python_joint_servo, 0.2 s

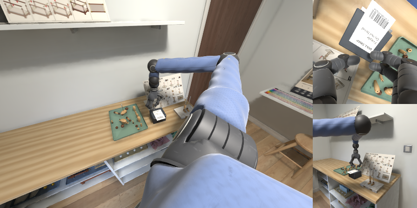R joints 15 92 -21 118 -83 1 33, 498 -633 112, 0 4 -100, 10 99 4, 21, tips 0 -23 159, 15 21 160, -15 21 160. Torso joints 720. Base. Head -56 40. Camera 101 -81 725, 43 -63 -65, -83 -56 0
arm.servo_j([0.270, 1.608, -0.374, 2.053, -1.448, 0.010, 0.568])
arm.gripper.move(0.021)
arm.move_thumb(0.000, -0.023, 0.159)
arm.move_index(0.015, 0.021, 0.160)
arm.move_middle(-0.015, 0.021, 0.160)
torso.move(0.720)
base.move(0.000, 0.000, 0.000)
head.move(-0.981, 0.695)

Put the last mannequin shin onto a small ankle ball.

arm.servo_j([0.277, 1.587, -0.362, 2.051, -1.474, 0.000, 0.570])
head.move(-0.978, 0.695)
